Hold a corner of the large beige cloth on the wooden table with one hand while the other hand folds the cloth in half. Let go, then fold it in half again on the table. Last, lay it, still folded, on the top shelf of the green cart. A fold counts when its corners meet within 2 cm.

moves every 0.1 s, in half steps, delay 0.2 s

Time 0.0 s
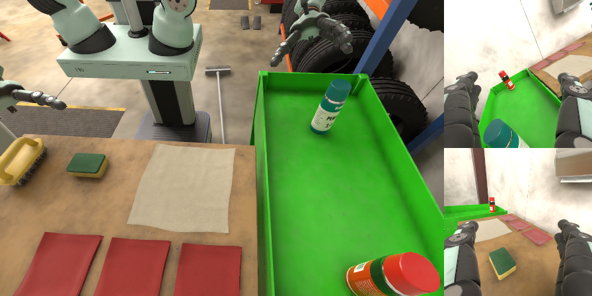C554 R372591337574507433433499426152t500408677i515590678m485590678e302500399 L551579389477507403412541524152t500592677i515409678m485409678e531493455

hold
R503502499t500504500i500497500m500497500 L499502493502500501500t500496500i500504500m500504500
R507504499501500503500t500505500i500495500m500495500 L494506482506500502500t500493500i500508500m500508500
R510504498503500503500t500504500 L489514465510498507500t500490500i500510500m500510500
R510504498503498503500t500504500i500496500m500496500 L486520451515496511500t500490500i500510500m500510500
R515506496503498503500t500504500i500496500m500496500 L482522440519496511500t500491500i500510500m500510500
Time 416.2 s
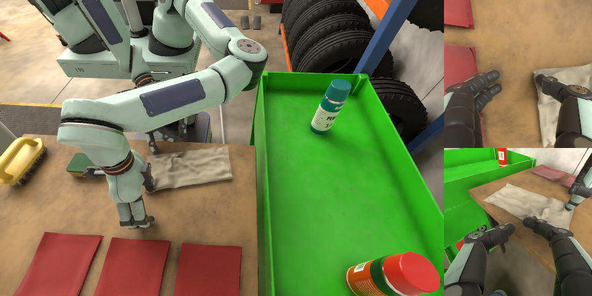C554 R455630361551554433421499439044t500484677i515518678m485582681e401505404 L442631305500600497494503600070t500547676i515455678m485455678e505575368

R499478513 Lt500499501
R498478510
R499484508
R500490504
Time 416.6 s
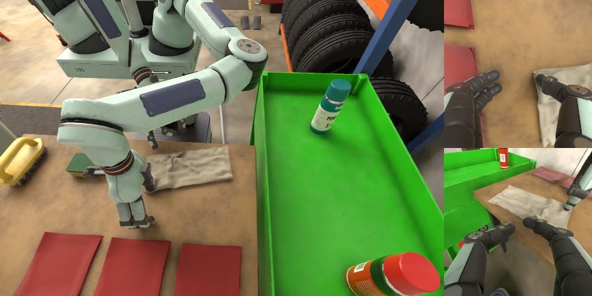C554 R455627364551554433421500439044t500484677i515518678m485582681e400502406 L442631305500600497494503600070t500547677i515455678m485455678e505575368

hold
hold
Lt500499500
L501504498
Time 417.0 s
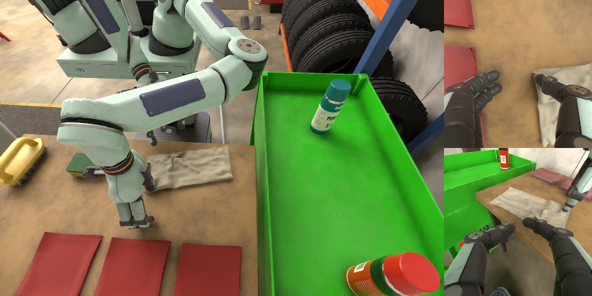C554 R454624365551554433421500439044t500484677i515518678m485582681e399500407 L442631305500600497494503600070t500547677i515455678m485455678e505574368

L501498498
L501488494
L502478490
L502480481
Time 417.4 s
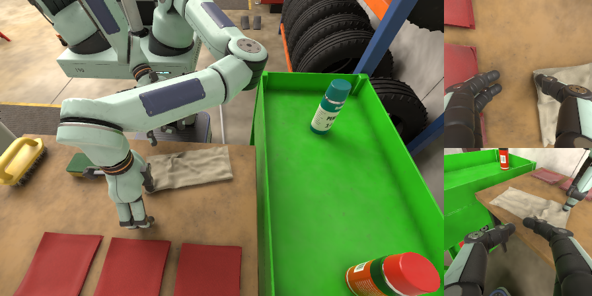C554 R454625365551554433421500439044t500484677i515518678m485582681e399500407 L442631305500600497494503600069t500547677i515455678m485455678e505574368

L500490474t500501500
L501504472e482510492
L501512477e482516492
L500514489e489514495
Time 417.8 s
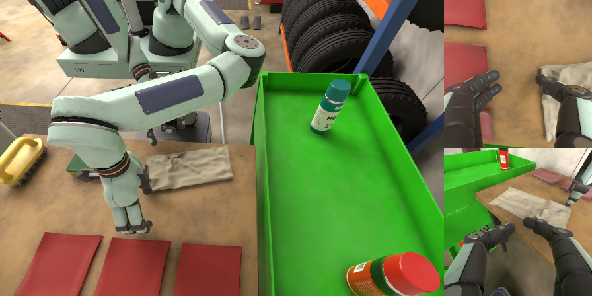C554 R454624365551554433421500439044t500484677i515518678m485582681e399500407 L442628301500600496494504600069t500546677i515455678m485455678e503571367

L500510500
L498506510
L497502516
L497500518
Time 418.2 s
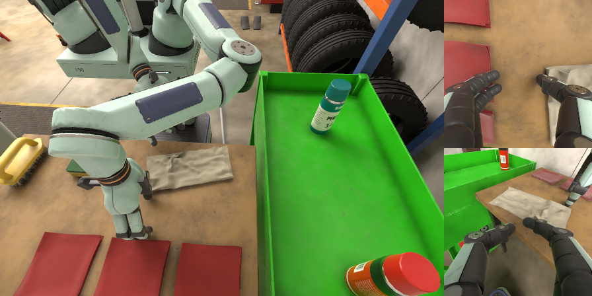C554 R454624365551554433421500439044t500484677i515518678m485582681e399500407 L443630298500600496494504600070t500547677i515455678m485455678e501574366

L498500519
L498500519
L497500516
L497500512
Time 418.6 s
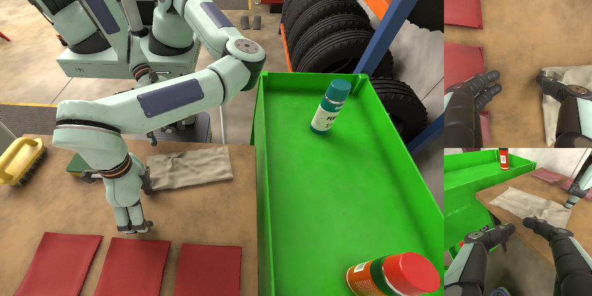C554 R454624365551554433421500439044t500484677i515518678m485582681e399500407 L442630302500600495494505600070t500547677i515455678m485455678e504574367

L499500508
hold
hold
hold
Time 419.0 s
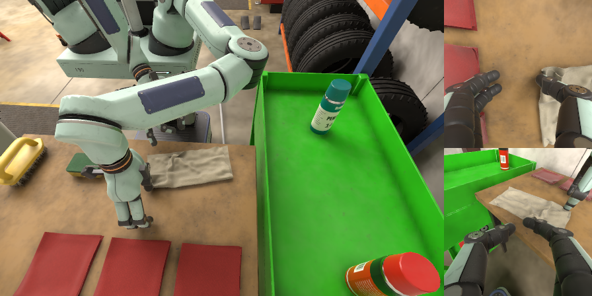C554 R454624365551554433421500439044t500484677i515518678m485582681e399500407 L442630305500600496494504600070t500547677i515455678m485455678e505573368

R499500493 L499498502
R499500482 L500496504
R498500469 L501494507e504500502
R497500457 L500496511e504502502
